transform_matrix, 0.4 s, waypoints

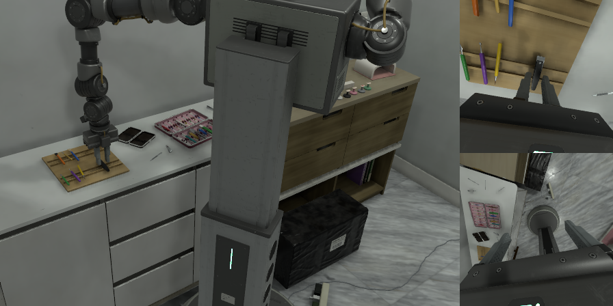R 456 14 1273, 0 0 -100, 0 -100 0, 110. L 15 586 814, 0 0 -100, 87 -49 0, 22. Base. Camera -1187 -377 1828, 78 31 -54, 41 -91 6
right matrix: 1.000 0.000 0.000 0.456 0.000 -1.000 0.000 0.014 0.000 0.000 -1.000 1.273; gripper: 0.110
left matrix: 0.493 0.870 -0.005 0.015 0.870 -0.493 -0.001 0.586 -0.003 -0.004 -1.000 0.814; gripper: 0.022
base: 0.000 0.000 0.000

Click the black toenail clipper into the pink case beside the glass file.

right matrix: 1.000 0.000 -0.001 0.456 0.000 -1.000 -0.001 0.014 -0.001 0.001 -1.000 1.273
left matrix: 0.493 0.870 -0.005 0.016 0.870 -0.493 0.000 0.587 -0.002 -0.005 -1.000 0.804
